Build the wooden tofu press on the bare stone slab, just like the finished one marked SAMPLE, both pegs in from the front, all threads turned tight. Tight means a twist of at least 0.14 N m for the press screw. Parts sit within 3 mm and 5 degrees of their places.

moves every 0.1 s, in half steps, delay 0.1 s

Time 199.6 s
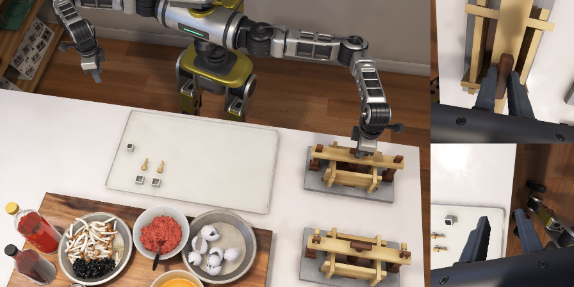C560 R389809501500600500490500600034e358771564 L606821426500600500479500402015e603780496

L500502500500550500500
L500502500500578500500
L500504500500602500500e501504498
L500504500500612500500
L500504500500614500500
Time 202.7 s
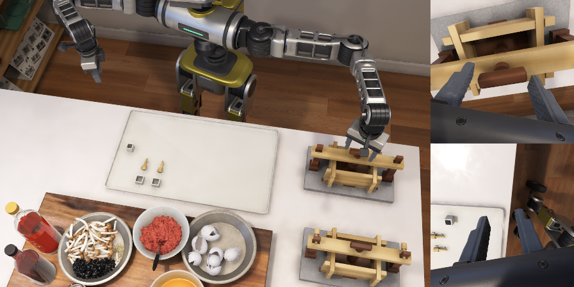C560 R389809501500600500490500600034e358771564 L606821426500600501413500549072e603779496

L500500500498396499500
L500500500500396500500
L500500500500398500500
L500500500500398500500e501506498
L500500500500396500500
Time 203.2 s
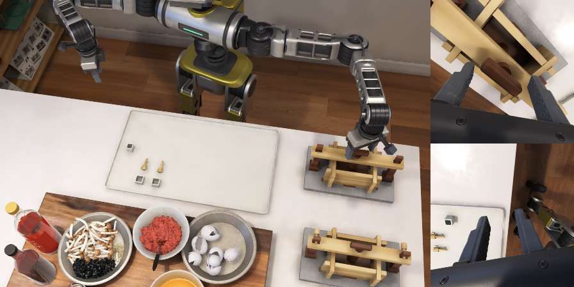C560 R389809501500600500490500600034e358771564 L606821426500600500409500458072e603779496

L500500500500396500474
L500500500500396500500
L500500500500404500500
L500500500500438500500e501504498
L500500500500476500500
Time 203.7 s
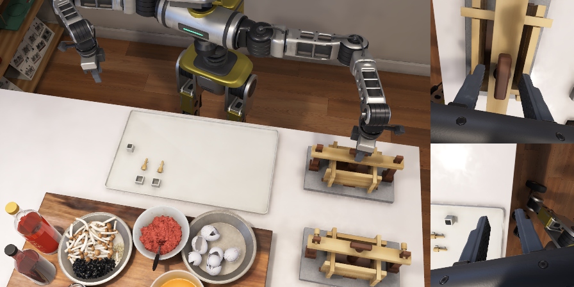C560 R389809501500600500490500600034e358771564 L606821426500600500477500403046e603779496

hold
L500500500500500500460
L500500500500502500460
L500500500500502500466
hold
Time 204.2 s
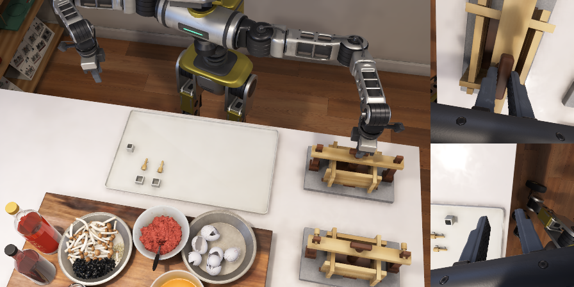C560 R389809501500600500490500600034e358771564 L606821426500600500481500402015e603780496

L500500500500506500500
L500500500500544500500
L500500500500584500500
L500500500500604500500
L500500500500608500500e501506498
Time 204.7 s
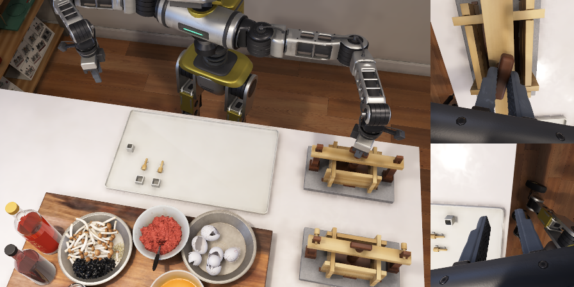C560 R389809501500600500490500600034e358771564 L606821426500600500444500417015e603779496

L500502500500608500500
L500502500500608500500
L500504500500608500500
L500504500500610500500
L500506500500610500500e501502498
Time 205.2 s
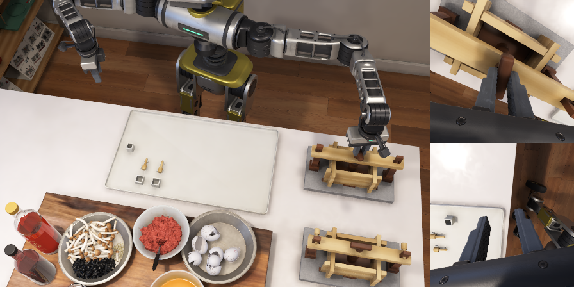C560 R389809502500600500490500600034e358771564 L606821426500600500400500502015e603779497

L500508500500608500500
L500508500500608500500
L500510500503608499500e500504500
L501510498503608499500e499504497
L501512498500610500500e501504498
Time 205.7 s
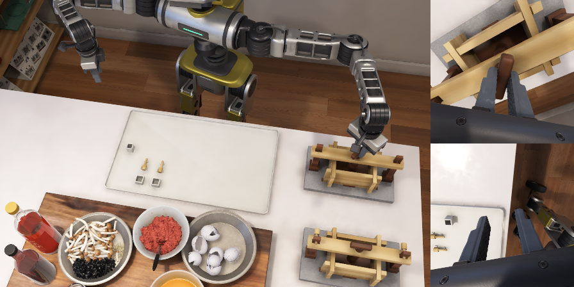C560 R389809502500600500490500600034e358771564 L606821426500600500447500585015e603779497

L502514501500610500500e501502503
L502514501500602500500
L501514498503564499500
L501514498503526499500
hold
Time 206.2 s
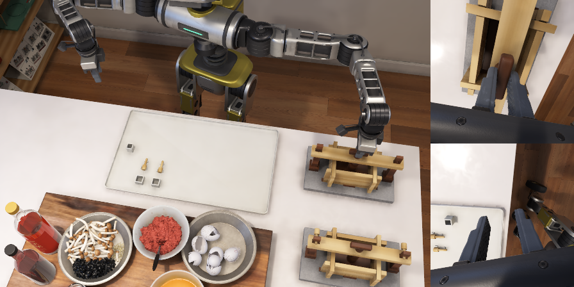C560 R389809502500600500490500600034e358771564 L606821426500600500521500598015e603779497

hold
L500506500500500500500
L499498502500498500500
L500496504
L501496507500498500500
L500500504
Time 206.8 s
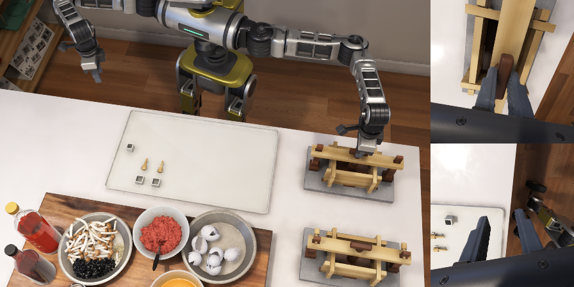C560 R389809501500600500490500600034e358771564 L606821426500600500521500598015e603779497

L501504503
L501506498
L499504497
L499504497
hold
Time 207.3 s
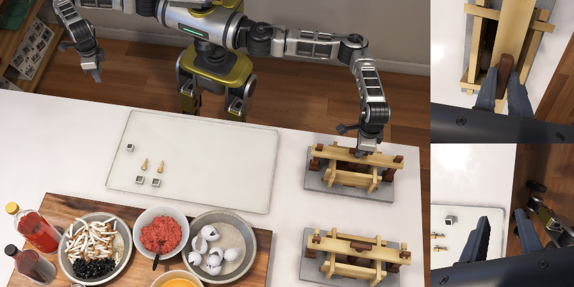C560 R389809502500600500490500600034e358771564 L606821426500600499520501598015e603779497

hold
L500502500502500501521
L500500500
hold
hold
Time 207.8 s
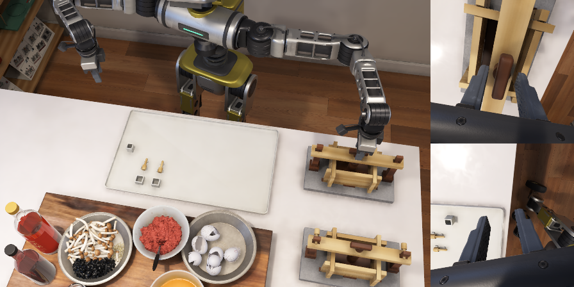C560 R389809501500600500490500600034e358771564 L606821426500600500520500598036e603779497

hold
L498472499
L487446501500502500500
L449452506498512499497
L413478510501522498500
L394494513501528498500
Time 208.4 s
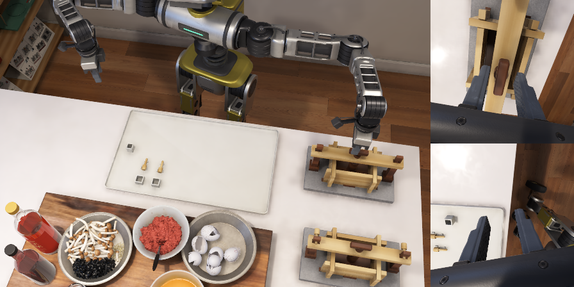C560 R389809501500600500490500600034e358771564 L599813427500600499526500597033e603779496

L388502513500530500500
L387504514501530503500
L386508512501528503500
L387514506501528503500
L388522502500530500500
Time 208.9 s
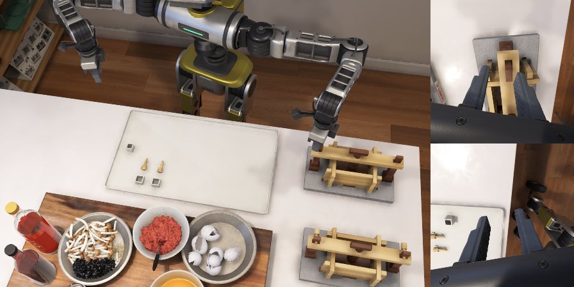C560 R389809501500600500490500600034e358771564 L573814430501600500548500588033e602778493

L390528498500530500500
L391532494501528503500
L393534491501528503500
L393536491500528500500
L391534494500528500500
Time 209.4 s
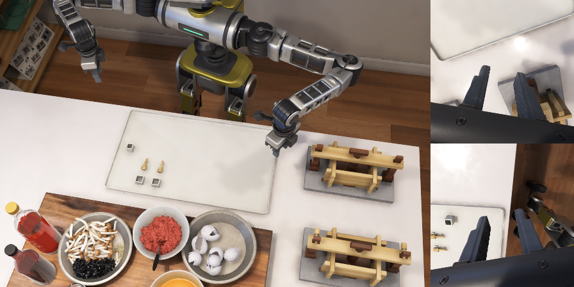C560 R389809501500600500490500600034e358771564 L541822429500600500571500570033e596780477

L392532497499528502500e447512427
L392530499499530502500e441510431
L392528499499530502500e430510431
L391528501500528500500
L392524503500528500500
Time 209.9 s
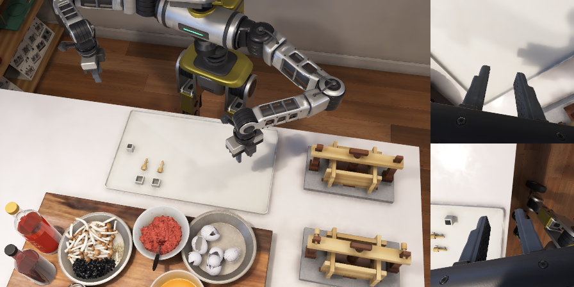C560 R389809501500600500490500600034e358771564 L512830428500600500587500549033e580783457

L391524505499528502500
L390524507499528502500
L390522507500528500500
L390522507500530500500
L390522507499530502500
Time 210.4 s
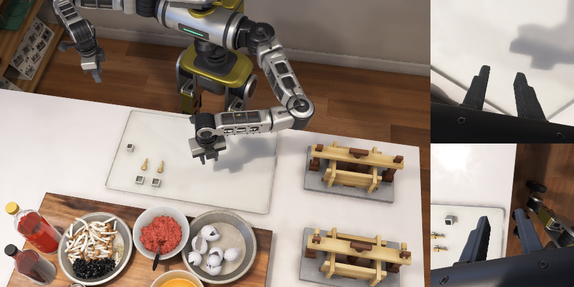C560 R389809501500600500490500600034e358771564 L483836430501600500597499525033e556788443

L390522507499528502500
L391522510499528502500
L391522510500528500500
L392524508500528500500
L399528507499528502500
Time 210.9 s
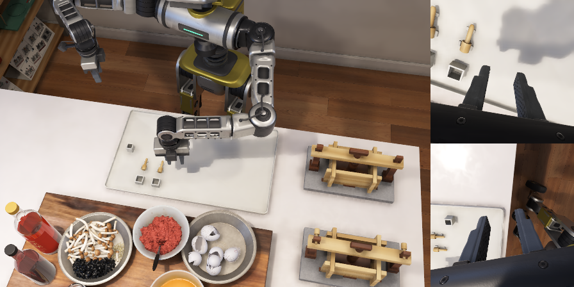C560 R389809501500600500490500600034e358771564 L453842432501600500600499498033e528791439

L429538504499524502500
L462542501499520502500
L487528499
L496510498
hold
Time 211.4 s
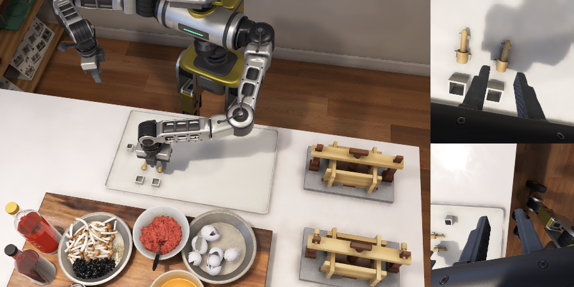C560 R389809501500600500490500600034e358771564 L440850433500600500598500482033e511794442

hold
L500518500500502500500
L500536500
L500544500
L500536500
L502522501
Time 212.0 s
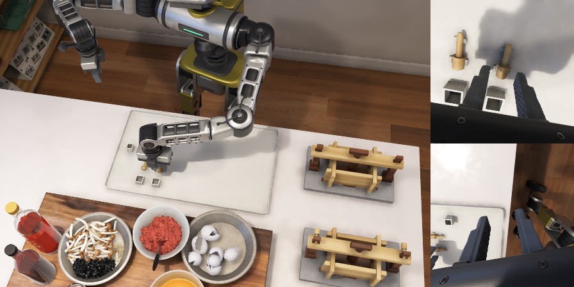C560 R389809501500600500490500600034e358771564 L440856433500600500598500481033e511797443

hold
hold
L500498500500500500467
hold
L500500500
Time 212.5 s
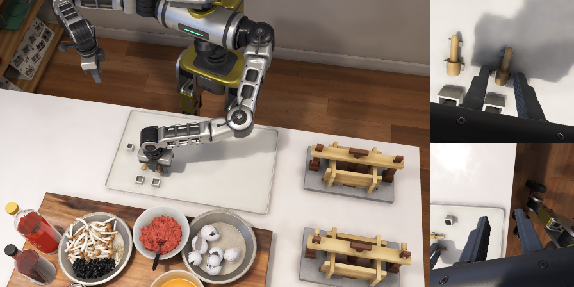C560 R389809501500600500490500600034e358771564 L440859433500600500598500481025e511798443

hold
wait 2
L513478501500494500500
L528458501500488500500
L554456501500476500500
L575470502500466500500
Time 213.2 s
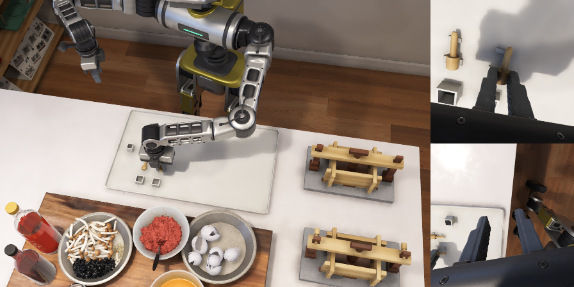C560 R389809501500600500490500600034e358771564 L443855433500600500599500485014e514796442

L586476502500462500500
L588478503501462498500
L587478505501460498500
L585476504500460500500
L585476504500462500500
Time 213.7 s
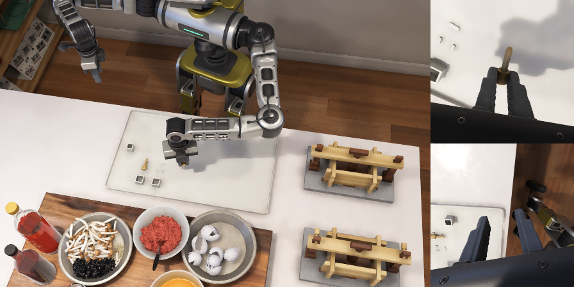C560 R389809501500600500490500600034e358771564 L464848434500600499598500519014e536794440

L585478504501462498500
L585478504501460498500
L588478503501460498500
L588476503500462500500
L585476504500462500500
